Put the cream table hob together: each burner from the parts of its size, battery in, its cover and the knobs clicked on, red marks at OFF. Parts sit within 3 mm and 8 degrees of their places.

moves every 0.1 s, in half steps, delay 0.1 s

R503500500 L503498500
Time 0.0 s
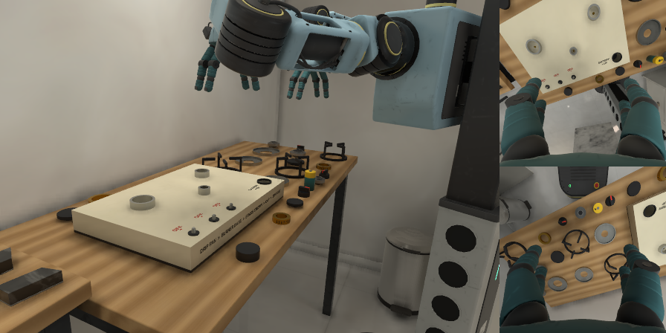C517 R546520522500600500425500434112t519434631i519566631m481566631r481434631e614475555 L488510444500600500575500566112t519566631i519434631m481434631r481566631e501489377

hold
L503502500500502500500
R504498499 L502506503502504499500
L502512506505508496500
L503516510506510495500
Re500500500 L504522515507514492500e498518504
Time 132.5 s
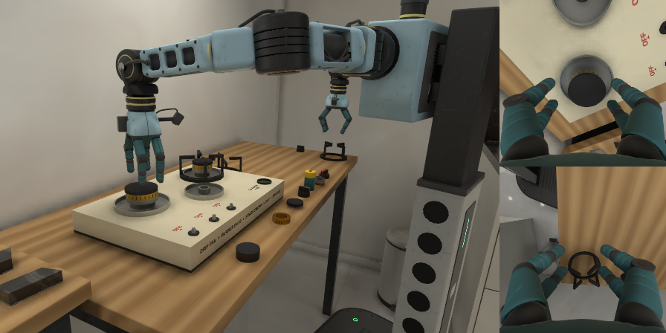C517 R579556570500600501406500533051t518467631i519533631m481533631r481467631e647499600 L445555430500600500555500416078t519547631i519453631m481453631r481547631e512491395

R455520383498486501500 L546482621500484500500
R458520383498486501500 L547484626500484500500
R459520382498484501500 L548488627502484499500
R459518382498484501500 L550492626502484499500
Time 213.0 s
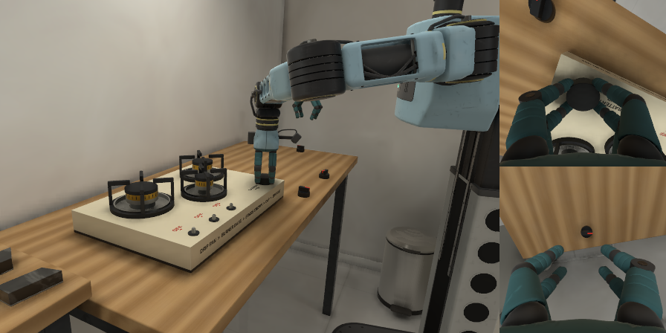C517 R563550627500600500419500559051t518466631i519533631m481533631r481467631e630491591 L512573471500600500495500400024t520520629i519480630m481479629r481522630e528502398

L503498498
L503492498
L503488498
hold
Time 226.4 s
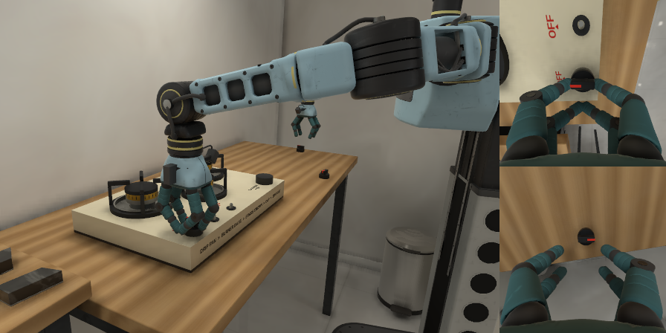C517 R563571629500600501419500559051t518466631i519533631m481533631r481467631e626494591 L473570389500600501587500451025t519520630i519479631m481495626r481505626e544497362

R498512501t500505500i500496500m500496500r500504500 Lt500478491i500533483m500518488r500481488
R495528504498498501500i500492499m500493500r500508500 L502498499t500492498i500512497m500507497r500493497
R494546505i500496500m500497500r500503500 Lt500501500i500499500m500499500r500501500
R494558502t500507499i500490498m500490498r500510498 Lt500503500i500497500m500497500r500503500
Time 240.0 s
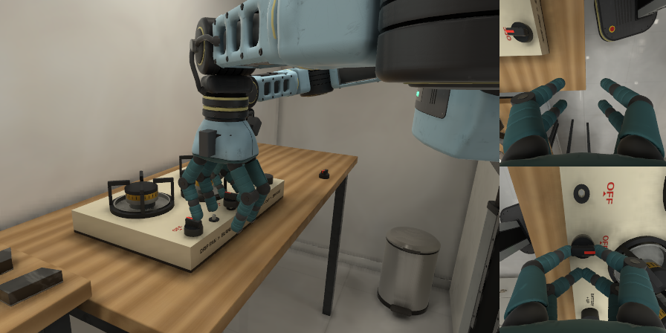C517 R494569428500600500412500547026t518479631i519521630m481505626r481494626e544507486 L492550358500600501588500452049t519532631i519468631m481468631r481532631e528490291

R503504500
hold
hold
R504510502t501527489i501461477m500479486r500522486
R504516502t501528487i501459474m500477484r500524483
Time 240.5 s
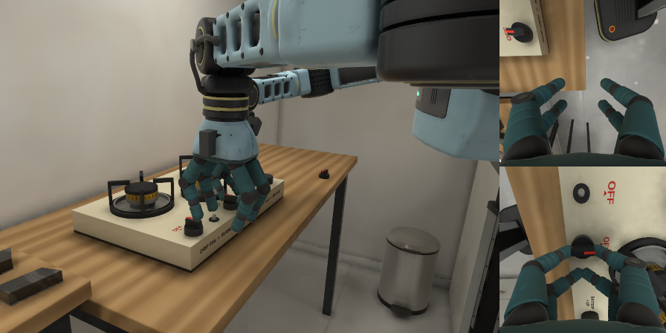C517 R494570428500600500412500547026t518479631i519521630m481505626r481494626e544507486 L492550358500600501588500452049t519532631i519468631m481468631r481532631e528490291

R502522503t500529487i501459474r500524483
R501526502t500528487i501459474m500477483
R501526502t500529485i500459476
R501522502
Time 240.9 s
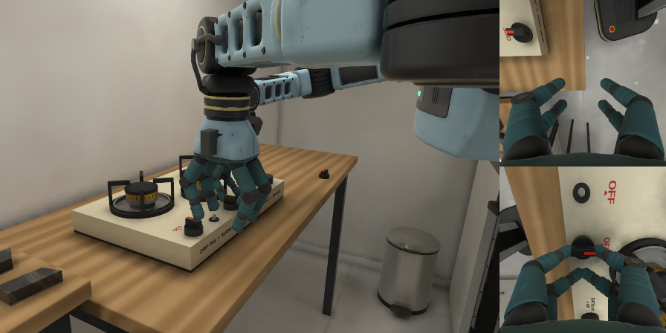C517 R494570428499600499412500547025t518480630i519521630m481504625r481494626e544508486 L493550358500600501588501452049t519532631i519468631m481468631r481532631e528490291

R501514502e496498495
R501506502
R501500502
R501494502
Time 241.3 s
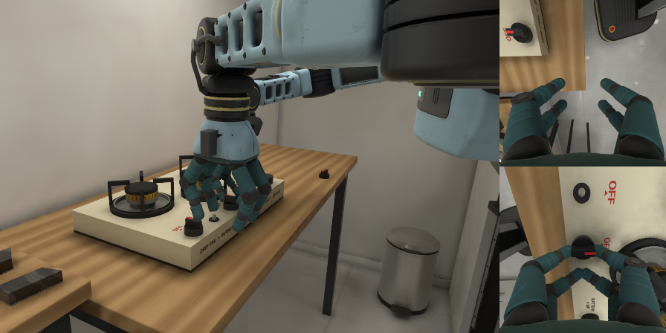C517 R494570428499600499412500547025t518480630i519521630m481504625r481494626e544507486 L492550358500600501588500452049t519532631i519468631m481468631r481532631e528490291

R501494502
hold
hold
Rt500522491i500467484m500482489r500519488
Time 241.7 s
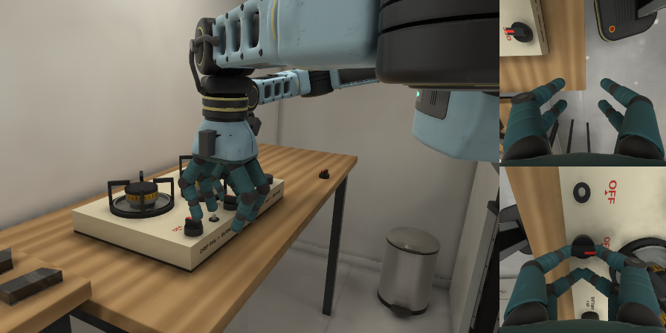C517 R494570428500600500412500547025t518480630i519521630m481504625r481494626e544507486 L492550358500600501588500452049t519532631i519468631m481468631r481532631e528490291

R501498502t500508498i500488497m500494497r500507497
R501500502t500499500i500501500m500501500r500499500
Rt500497500i500503500m500503500r500497500
Rt500496500i500505500m500504500r500495500
R503496500t500487500i500514500m500521503r500480503
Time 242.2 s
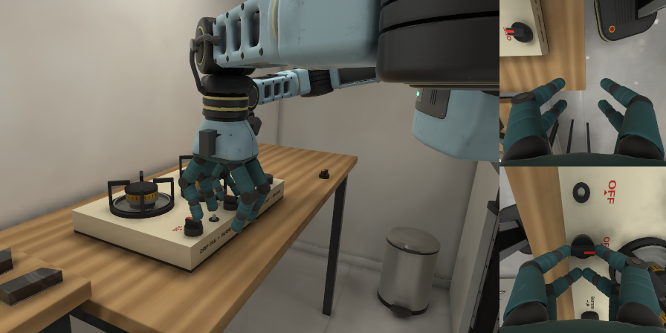C517 R494570428500600500412500547033t518476630i519525631m481507626r481491627e544507486 L492550358500600501588500452049t519532631i519468631m481468631r481532631e528490291

R503478500t500486500i500511500m500523504r500479504
R503456500t500493500i500506500m500520503r500482503
R505428504500498500500m500512502r500489501
R509412508500496500500t500502501r500494501
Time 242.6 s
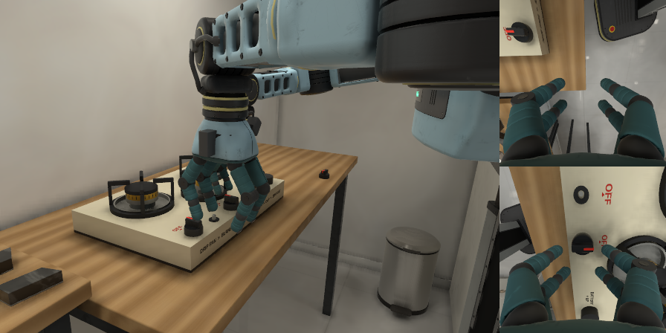C517 R494564428500600500411500547053t518465630i519534631m481530630r481470630e544504487 L492550358500600501588500452049t519532631i519468631m481468631r481532631e528490291

R518420527500490500500
R531444547500484500500
R550472575502474499500r500499500e545484569
R566492595502466499500m500501500e565490584
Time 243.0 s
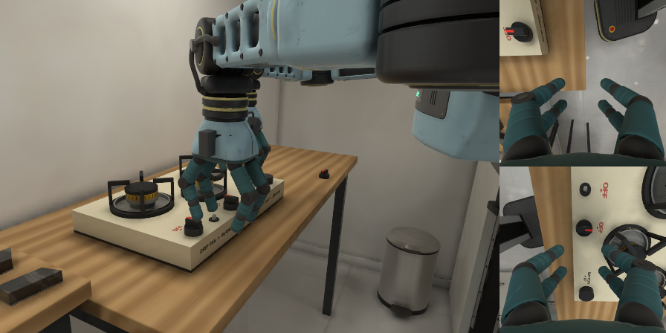C517 R498553435499600500408500539052t518466631i519534631m481533631r481467631e548500494 L492550358500600501588500452049t519532631i519468631m481468631r481532631e528490291

R574506609502460499500e585494594
R578514614502458499500e593496587
R578518614500458497500e605498583
R580520613500458497500e609494572
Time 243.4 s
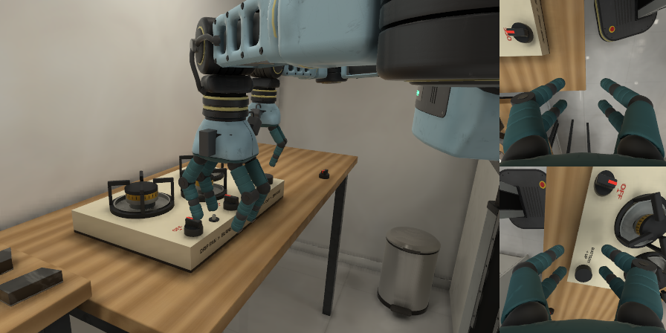C517 R511554454499600500401499515052t518466631i519534631m481533631r481467631e563499510 L492550358500600501588500452049t519532631i519468631m481468631r481532631e528490291

R580520613500458497500
R578520614502456499500
R578520614502456499500
R578520614502458499500
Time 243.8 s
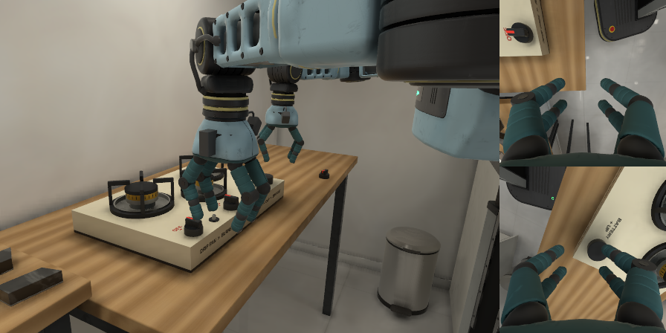C517 R524557473499600500401499489052t518466631i519534631m481533631r481467631e585497520 L492550359500600501588500452049t519532631i519468631m481468631r481532631e528490291

R580520613502458499500
R580520613502458499500
R580520613502458499500
R577518612502458499500
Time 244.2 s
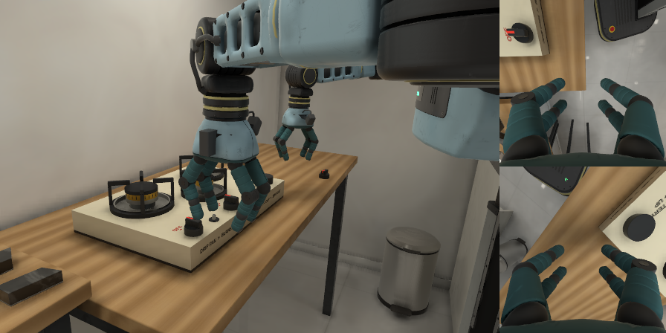C517 R537561493499600499406499465052t518466631i519534631m481533631r481467631e607494523 L492550359500600501588500452049t519532631i519468631m481468631r481532631e528490291

R577518612502458499500
R577518612502458499500
R579518611502458499500e581482478
R577518610502458499500e570488476
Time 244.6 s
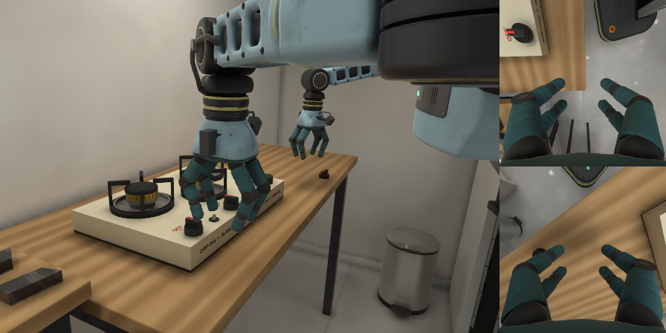C517 R550564513499600499418499443052t518466631i519534631m481533631r481467631e624489519 L492550359500600501588500452049t519532631i519468631m481468631r481532631e528490291

R575520606502458499500
R569524599502462499500
R554528577502470499500
R536530550503480500500
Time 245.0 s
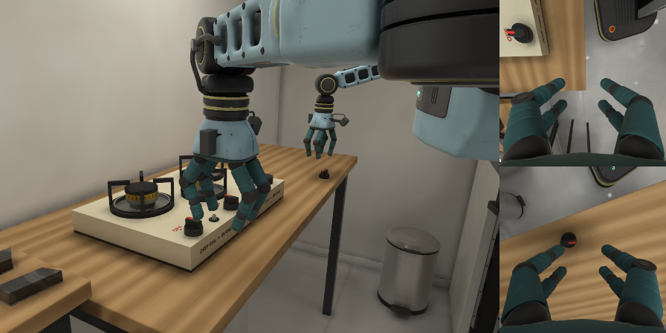C517 R562568530500600499433499426052t518466631i519534631m481533631r481467631e632487516 L492550359500600501588500452049t519532631i519468631m481468631r481532631e528490291

R520524525
hold
R503502500502498499500
hold
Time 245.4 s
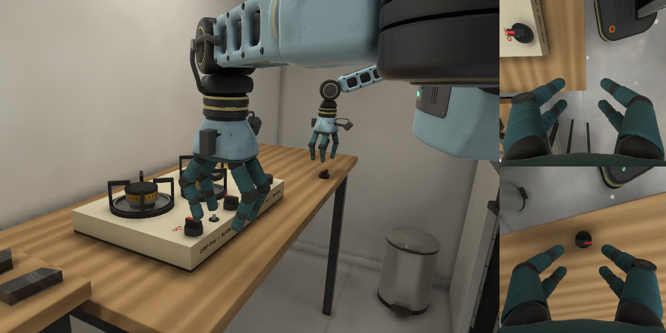C517 R564572534500600500437500423052t518466631i519534631m481533631r481467631e633487516 L492550359500600501588500452049t519532631i519468631m481468631r481532631e528490291

hold
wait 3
R500498497
R499498496
hold
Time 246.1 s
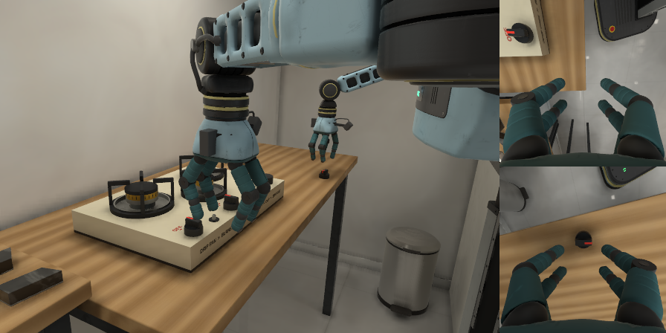C517 R564571533500600500437500422052t518466631i519534631m481533631r481467631e633487516 L492550359500600501588500452049t519532631i519468631m481468631r481532631e528490291

hold
hold
R500512500t500504499i500495500m500496500r500504500
R497528502t500505499i500493499m500493499r500507499
R495546504t500503500i500496500m500496500r500504500
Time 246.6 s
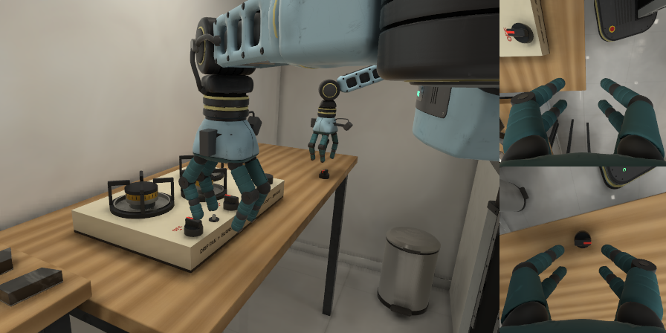C517 R564573533500600500437500422047t518469631i519532631m481532631r481468631e631487517 L492550359500600501588500452049t519532631i519468631m481468631r481532631e528490291

R495558504t500507500i500491499m500490499r500510499
R497554502t500501500i500499500m500499500r500501500
R500544500i500501501m500502501r500498501
R502524499t500497500r500496501
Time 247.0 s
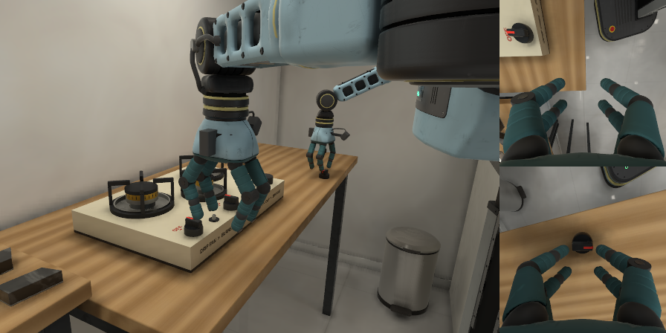C517 R563582534500600500437500422037t518473631i519526630m481525630r481474630e627489519 L492550359500600501588500452049t519532631i519468631m481468631r481532631e528490291

hold
R502502499i500501500
hold
hold
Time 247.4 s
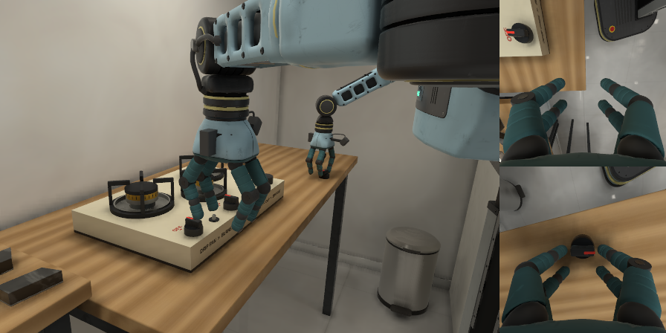C517 R563584534500600500437500422042t518471631i519529631m481529631r481471631e626489519 L492550359500600501588500452049t519532631i519468631m481468631r481532631e528490291

hold
Rt500511500i500488500m500488500r500512500
hold
Rt500511500i500489500m500489500r500511500
Rt500503499i500493498m500494498r500506498
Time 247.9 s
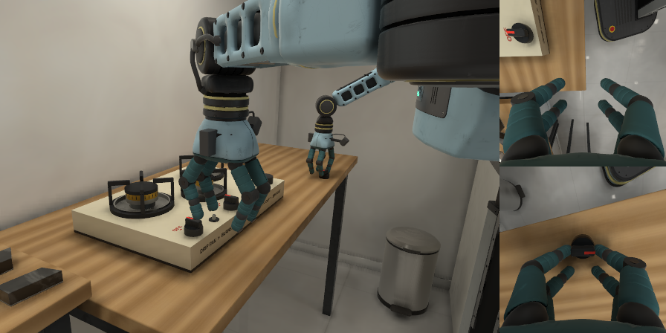C517 R563584534500600500437500422028t518478632i519523632m481518631r481482631e626489519 L492550359500600501588500452049t519532631i519468631m481468631r481532631e528490291

Rt500510495i500482492m500486493r500514493
Rt500517492i500472486m500478488r500522488
Rt500518493i500472487m500480490
Rt500520493i500471487m500486493r500514493
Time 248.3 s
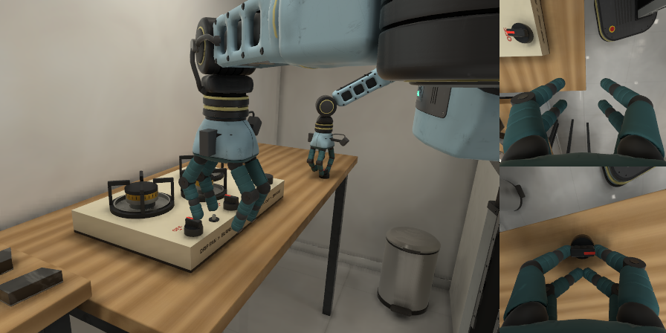C517 R563584534500600500437500422026t518479630i519521631m481505626r481494626e626489519 L492550359500600501588500452049t519532631i519468631m481468631r481532631e528490291

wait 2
Rt500519493
hold
R499488496500502500500
R497470492
R486456475501508502500
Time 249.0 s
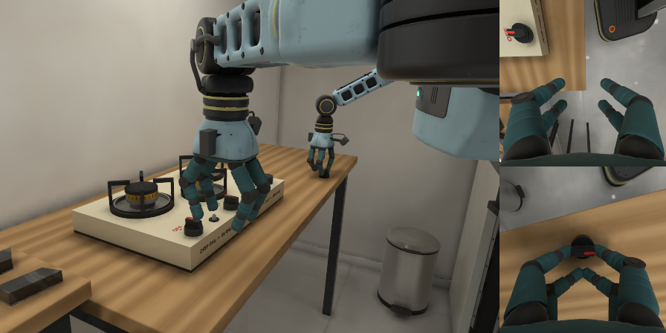C517 R562583534500600500436500423026t518479630i519521631m481506626r481495626e627489519 L492550359500600501588500452049t519532631i519468631m481468631r481532631e528490291

R472450451501516502500
R454452424500526500500
R442456406500532500500
R434462395498534501500
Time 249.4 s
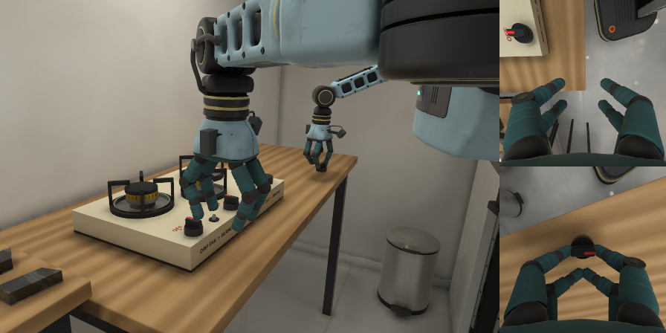C517 R556575523500600501427500432026t518479630i519521631m481506626r481495626e626489519 L492550359500600501588500452049t519532631i519468631m481468631r481532631e528490291

R431464389498536501500
R431464389498536501500
R433464387498538501500
R431464389498538501500
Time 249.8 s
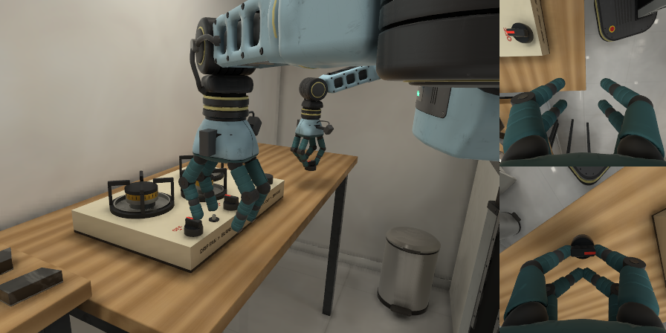C517 R543568504500600501414500449026t518479630i519521631m481506626r481495626e615492522 L492550359500600501588500452049t519532631i519468631m481468631r481532631e528490291

R431464389498538501500
R431464389498538501500e390516502
R431464389497538500500
R431466389500538500500
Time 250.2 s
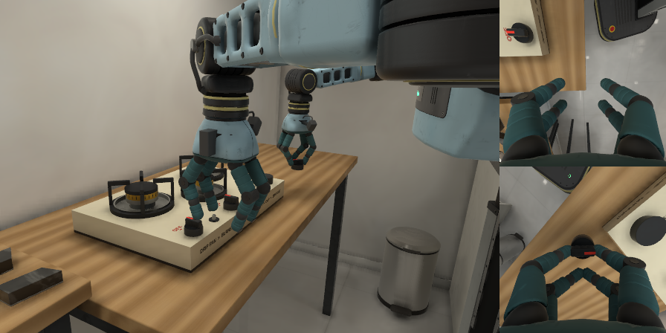C517 R531562485500600500405500470026t518479630i519521631m481506626r481495626e596496522 L492550359500600500588500452049t519532631i519468631m481468631r481532631e528490291

R431470389500538500500
R432474386498538501500
R430476387498538501500
R430476387498538501500
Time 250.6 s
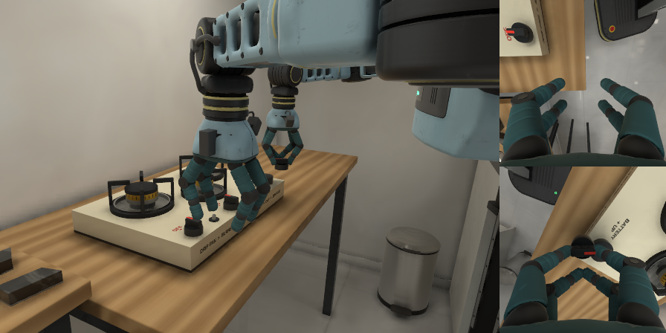C517 R519558465500600501400501492026t518479630i519521631m481506626r481495626e575498516 L492550359500600501588500452049t519532631i519468631m481468631r481532631e528490291

R430476387498538501500e385500430
R432476386498538501500
R432478386500538503500
R430480387500538503500
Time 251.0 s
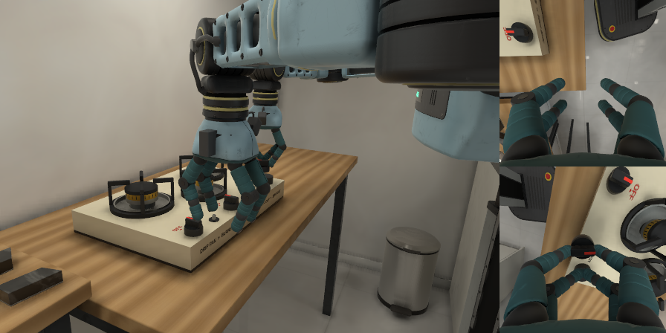C517 R506554445501600501401501515026t518479630i519521631m481506626r481495626e555498503 L492550358500600501588500452049t519532631i519468631m481468631r481532631e528490291

R430486387500538503500
R431498389498538501500
R432514393497536502500
R442526408498530504500
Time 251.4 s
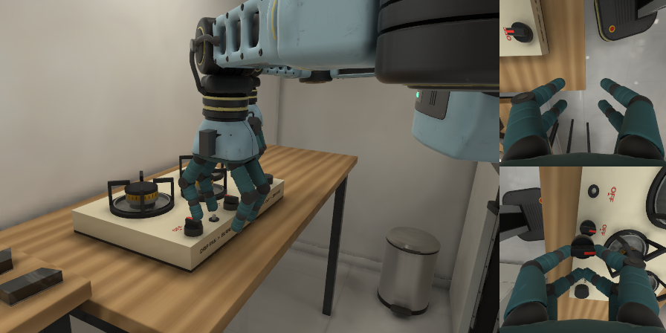C517 R494553426501600501407501537026t518479630i519521631m481506626r481495626e542499485 L492550358500600501588500452049t519532631i519468631m481468631r481532631e528490291

R460534435498522504500i500470486e471510426
R476530463500514503500
hold
R496508498
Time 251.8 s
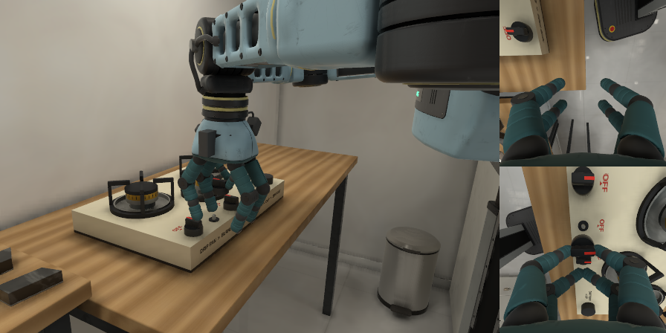C517 R488558417501600501411500547026t518479630i519521631m481506626r481495626e538500474 L492550358500600501588500452049t519532631i519468631m481468631r481532631e528490291

R501502502
hold
R502500503498500501500
hold
hold
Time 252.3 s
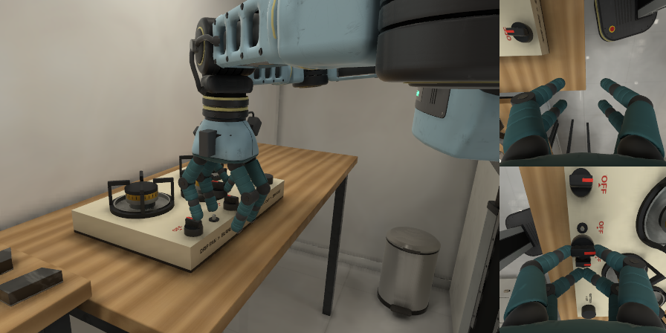C517 R488558417500600500412500547026t518479630i519521631m481506626r481495626e538500475 L492550358500600501588500452049t519532631i519468631m481468631r481532631e528490291

hold
R503498500
hold
R504498502
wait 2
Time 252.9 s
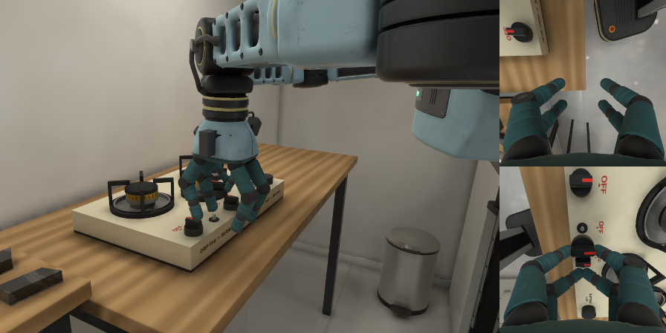C517 R488558417500600500412500547026t518479630i519521631m481506626r481495626e538500475 L492550358500600501588500452049t519532631i519468631m481468631r481532631e528490291

hold
R498512494
R493524485500498500500
R491538479
R492542481
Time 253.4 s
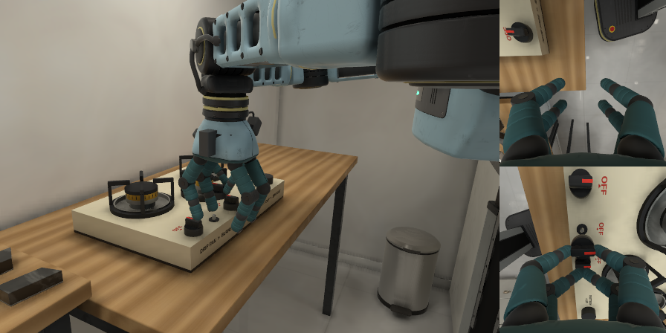C517 R487561415500600500411500546026t518479630i519521631m481506626r481495626e537502472 L492550358500600501588500452049t519532631i519468631m481468631r481532631e528490291

R497540487
R501532494
R503528500
R501522502
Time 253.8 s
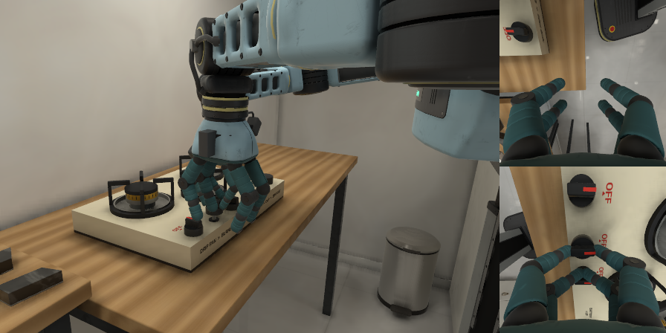C517 R486568413500600500411500546026t518479630i519521631m481506626r481495626e537505469 L492550358500600501588500452049t519532631i519468631m481468631r481532631e528490291

R501516502
hold
hold
hold
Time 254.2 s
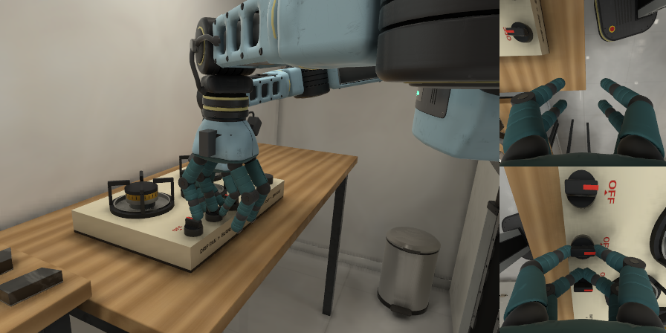C517 R486570413500600500411500546026t518479630i519521631m481506626r481495626e537506469 L492550358500600501588500452049t519532631i519468631m481468631r481532631e528490291

R502508503t500522492i500465482m500483490r500517490
R502516503t500527488i500459475m500477484r500523484
R502522503i500458474m500476483r500524483
R502526503t500528487m500476483r500524483
Ri500459475
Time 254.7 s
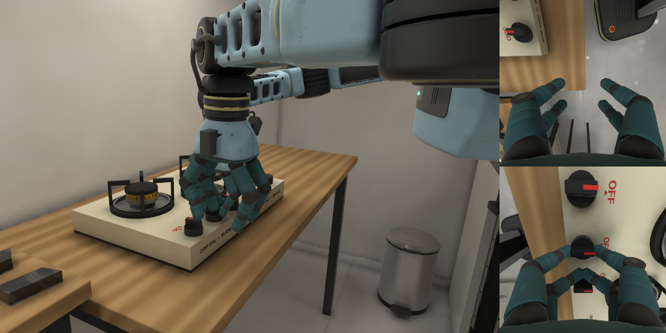C517 R486571413499600499411499546025t518479630i519520630m481505626r481495626e538507469 L493550358500600501588501452049t519532631i519468631m481468631r481532631e528490291

hold
R502516503
R502508503
R502500503
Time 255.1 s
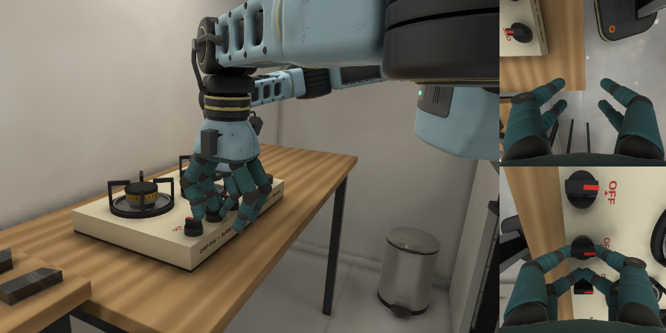C517 R486571413499600499411499546025t518480630i519521630m481505626r481495626e538507469 L492550358500600501588501452049t519532631i519468631m481468631r481532631e528490291

R502494503
hold
hold
hold
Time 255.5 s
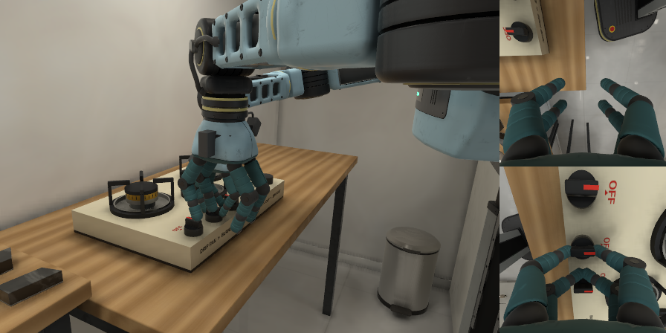C517 R486570413500600500411500546025t518479630i519521630m481505626r481495626e538506469 L492550358500600501588500452049t519532631i519468631m481468631r481532631e528490291

Rt500515495i500477491m500487493r500513493 L509482495t500511500i500489500m500489500r500511500
R502498503t500499500i500499500m500499500r500499500 L519464488
Rt500498500i500502500m500502500r500498500 L528438478
Rt500496500i500504500m500504500r500496500 L538418468
